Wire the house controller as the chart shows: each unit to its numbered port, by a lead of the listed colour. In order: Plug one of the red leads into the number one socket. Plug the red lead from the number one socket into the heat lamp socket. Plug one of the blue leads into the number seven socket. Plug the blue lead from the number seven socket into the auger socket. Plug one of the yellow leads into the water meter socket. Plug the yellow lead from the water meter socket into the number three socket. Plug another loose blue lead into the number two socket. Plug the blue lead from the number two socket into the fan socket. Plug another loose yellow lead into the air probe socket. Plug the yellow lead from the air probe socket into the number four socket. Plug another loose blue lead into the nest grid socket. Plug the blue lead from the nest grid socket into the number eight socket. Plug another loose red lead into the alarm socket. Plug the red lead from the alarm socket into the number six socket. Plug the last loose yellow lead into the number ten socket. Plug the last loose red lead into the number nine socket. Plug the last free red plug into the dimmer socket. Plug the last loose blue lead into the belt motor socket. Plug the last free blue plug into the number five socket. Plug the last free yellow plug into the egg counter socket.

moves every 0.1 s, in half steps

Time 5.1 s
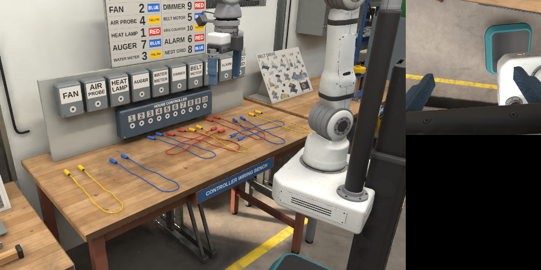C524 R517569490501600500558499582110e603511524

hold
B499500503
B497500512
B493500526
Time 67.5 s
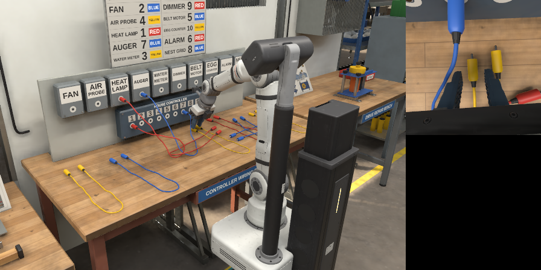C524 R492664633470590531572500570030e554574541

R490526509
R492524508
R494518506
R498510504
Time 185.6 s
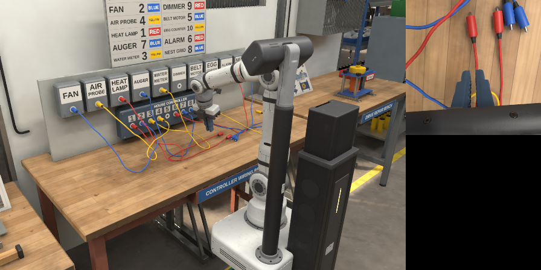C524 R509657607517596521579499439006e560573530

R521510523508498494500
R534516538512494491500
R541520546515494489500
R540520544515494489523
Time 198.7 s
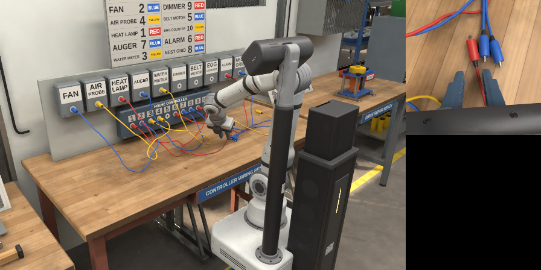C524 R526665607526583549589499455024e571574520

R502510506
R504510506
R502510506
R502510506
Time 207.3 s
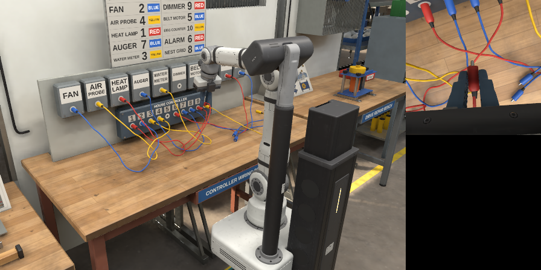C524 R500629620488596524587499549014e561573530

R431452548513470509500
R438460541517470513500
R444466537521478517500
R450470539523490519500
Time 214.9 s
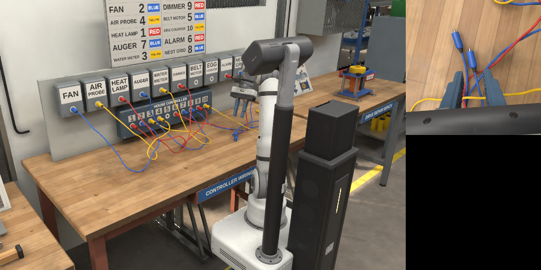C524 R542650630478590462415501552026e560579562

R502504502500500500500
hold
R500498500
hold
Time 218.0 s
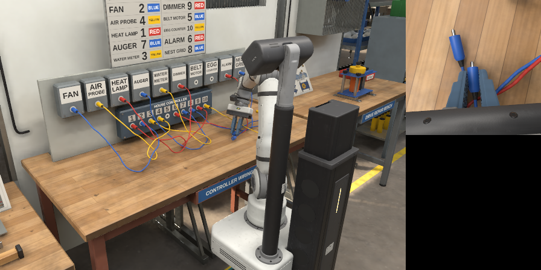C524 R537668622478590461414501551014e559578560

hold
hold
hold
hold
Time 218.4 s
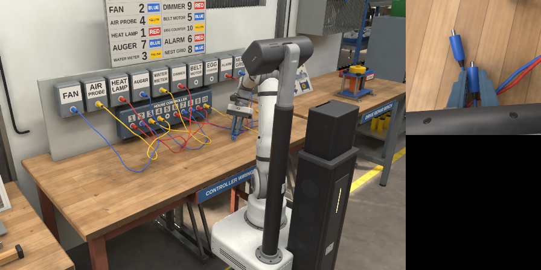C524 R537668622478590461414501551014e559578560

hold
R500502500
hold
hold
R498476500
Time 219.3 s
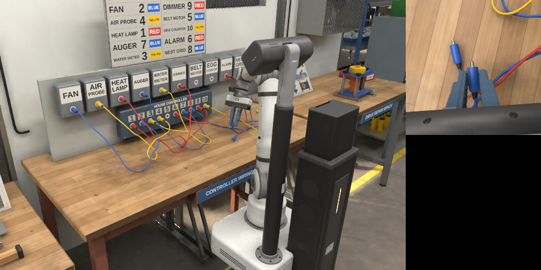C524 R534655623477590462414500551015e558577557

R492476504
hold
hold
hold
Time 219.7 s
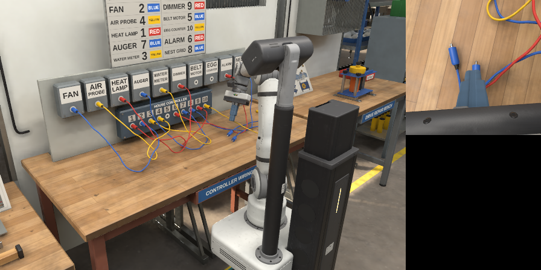C524 R533652624477590462414500551000e558577557

hold
hold
R500500500500500500525
hold
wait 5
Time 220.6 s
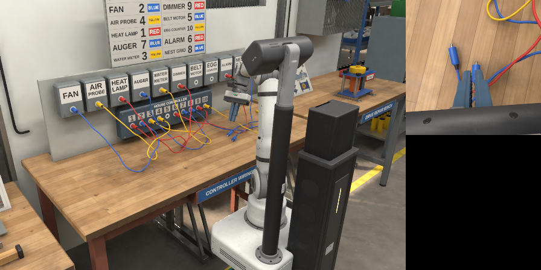C524 R533652624477590462414500551008e558577557

hold
hold
hold
hold
R506502508500508500500
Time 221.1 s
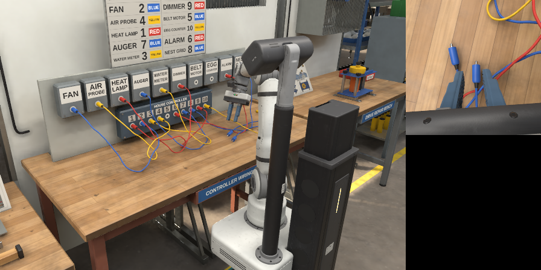C524 R533652624477590462414500551025e558577557

R511508517500516500500
R509526516500518500500
R500542506500516500500
R494550494
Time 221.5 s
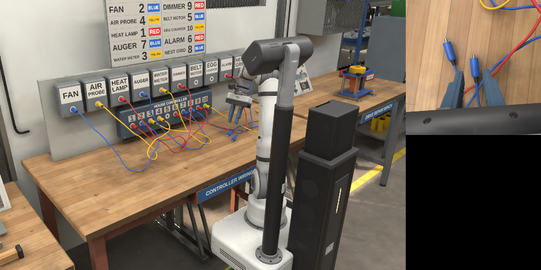C524 R534657626473590464420500560025e559578558

R489548487
R487542485
R489534487
R493526490
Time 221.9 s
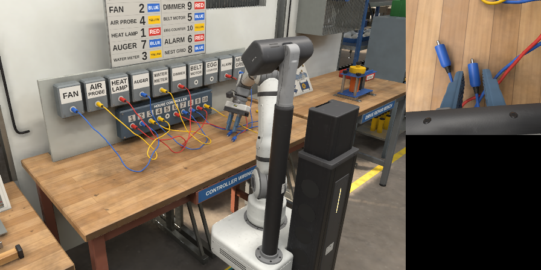C524 R532665624473590465421500561025e558578559

R496518492
R498510496
R498504498
hold
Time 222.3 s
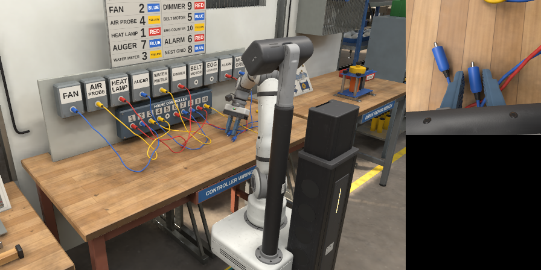C524 R532668623473590465421500561025e558578559

hold
hold
R500500500500500500475
hold
hold
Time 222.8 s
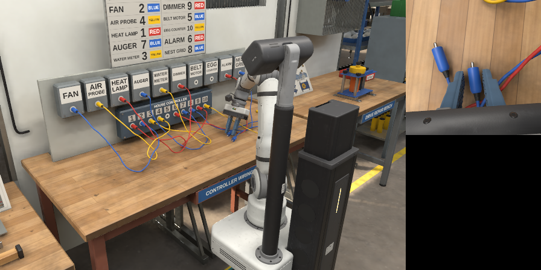C524 R532668623473590465421500561021e558578559

hold
hold
hold
R500488500
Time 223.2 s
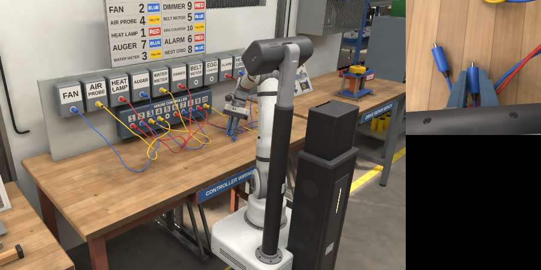C524 R532668622473590465421500561014e558578559

R500464498
R494436500
R484418507498500498500
R481424511
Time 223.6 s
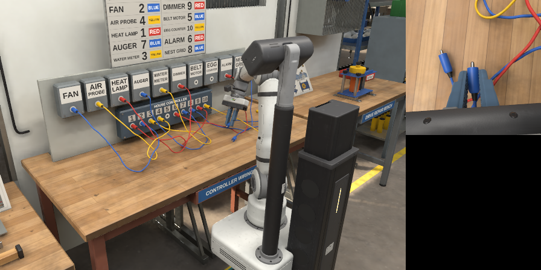C524 R530655623474590465421501561014e558577556

R486456507
hold
R500500500
hold
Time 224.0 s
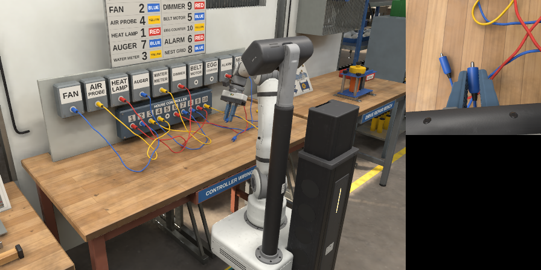C524 R529652624474589464421501561014e558577556

R500500500500502500500
R496492504500514500500
R492482506500526500500
R490478509502536500500
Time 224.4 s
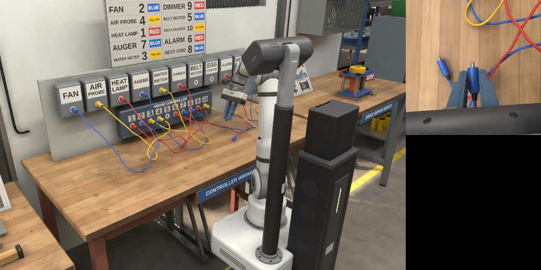C524 R528650625470590467429502570014e558577555

R489478511502538500500
R487478511500538500500
R485478513500538502500
R483478515500538500500
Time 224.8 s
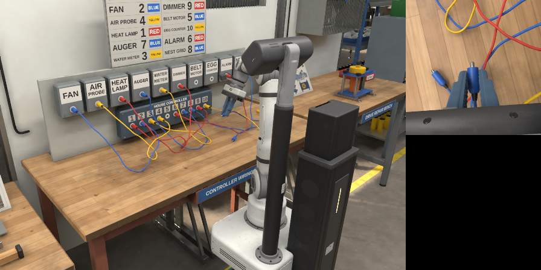C524 R525646627462590477450501587014e559576551

R481474515500538500500
R479472517500538500500
R479472519500538502500
R479472521500538500500
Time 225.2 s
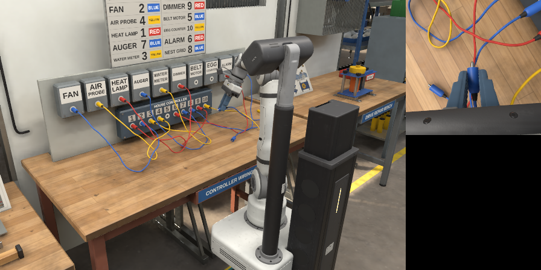C524 R521640631457590488475502597014e559575547

R479472521502538500500
R479472519502538500500
R479472519500538500500
R477472519500538500500
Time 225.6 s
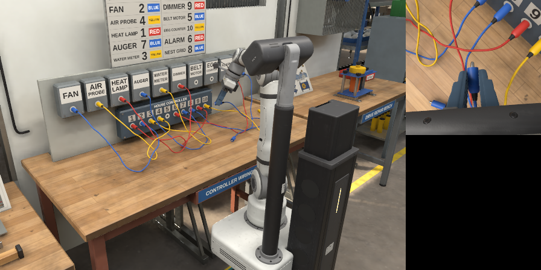C524 R516635635456590499502502600014e559574544

R477472519500538500500
R479472519502538502500
R479474519500538502500
R479472519500538500500
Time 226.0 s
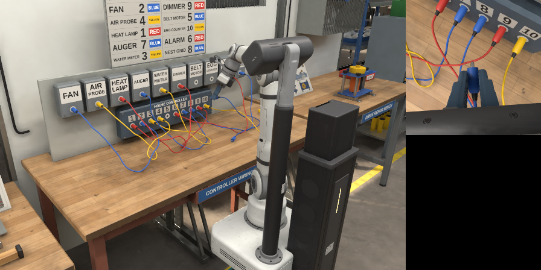C524 R512629639458590511528501596014e559574542

R479472519500538500500
R479476517500538500500
R483480515500538500500
R485482513500538500500
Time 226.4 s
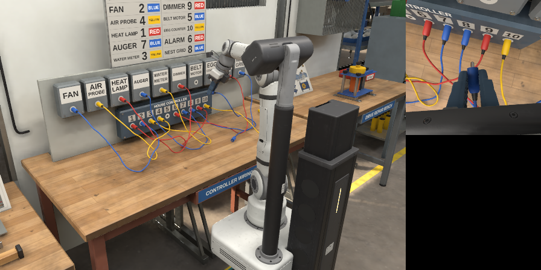C524 R508625643463590522552501585014e558574541

R487482513500538500500
R489484511500538500500
R487486513502536500500
R479480519502526500500
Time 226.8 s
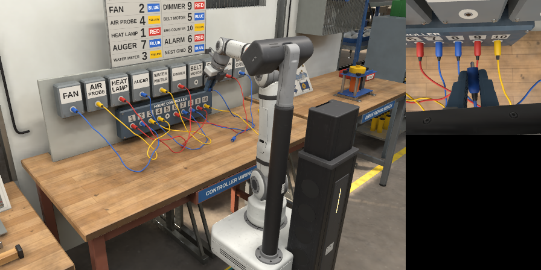C524 R505622645470590531572500569014e557574540

R469474528500514500500
R468478534498506500500
R472486532
R483494519
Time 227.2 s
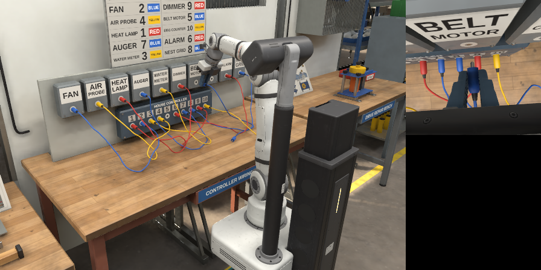C524 R499618651471590532575501566014e554575547

R492498506
hold
R500498500
hold
R498498502504500504500
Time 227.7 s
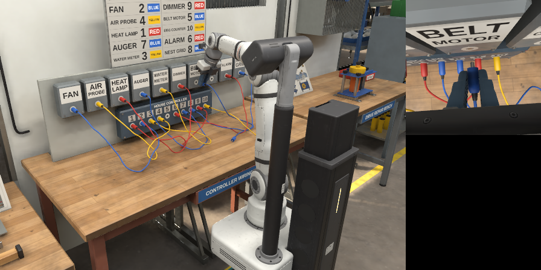C524 R499618652471590532575501566014e553575548

R496498504508500508500
R494496504513500511500
R492498506515500513500
R490496507515502511500
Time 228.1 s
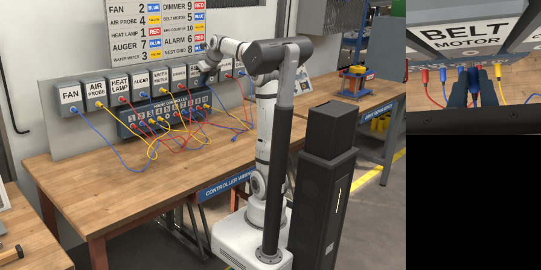C524 R498617653465585539575501566014e555575545

R490498509508500508500
R490498509
R493500510
R492500508
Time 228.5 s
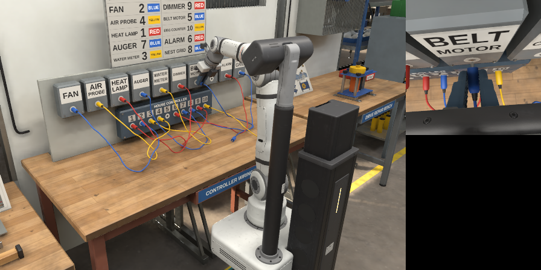C524 R496617654462583542575501566014e555575545

R492500508
R493498510
R491498511
R491500513
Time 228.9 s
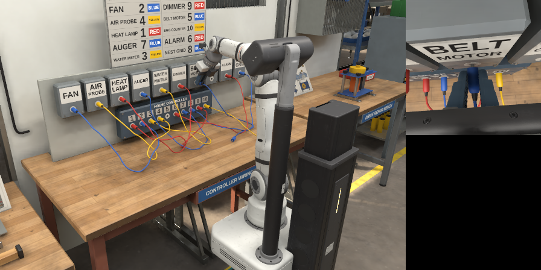C524 R495617655463583541575501566014e554575547

R489500513
R489500513
hold
hold
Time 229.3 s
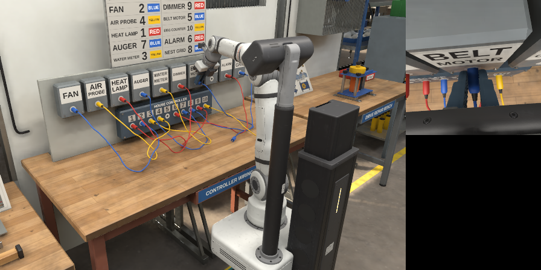C524 R494617657463583541575501566014e553575548

R498500502
R502500500
R502500498
hold
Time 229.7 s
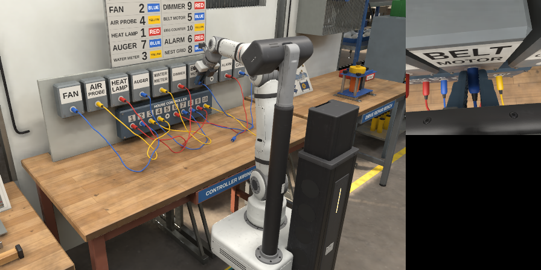C524 R494617657462583542575501566014e554575547

hold
R502498498500500498516
hold
hold
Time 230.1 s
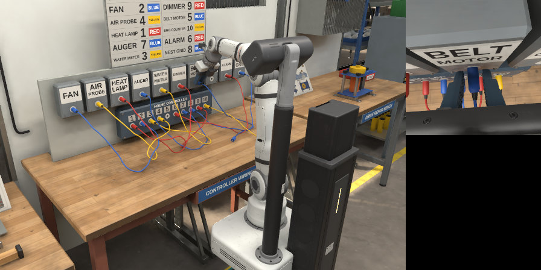C524 R494617656463583542575500566029e554575547

R500500500
hold
hold
R508492492
R521476479
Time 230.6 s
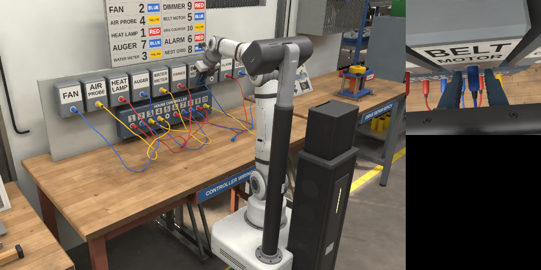C524 R495616655463583542575500566030e554575546

R536474466
R546488457500496498500
R544506462498486498500
R531508472500472500500
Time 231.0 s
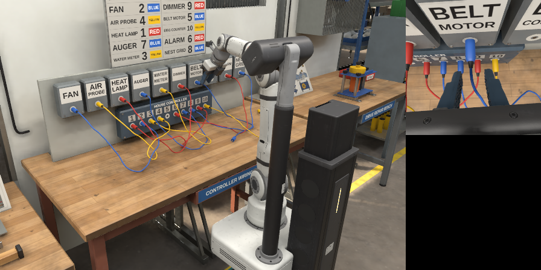C524 R503614648461583539571500571030e558574538

R519510485500466500500
R515512487500462500500
R517514487500462500500
R519518485500462500500
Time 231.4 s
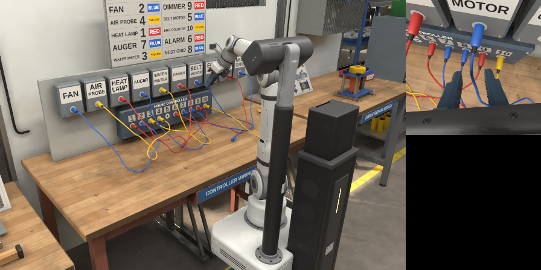C524 R507617645451583528550500587030e559574539

R521520483500462500500
R523526481498462500500
R527528480498462498500
R527530480500464498500
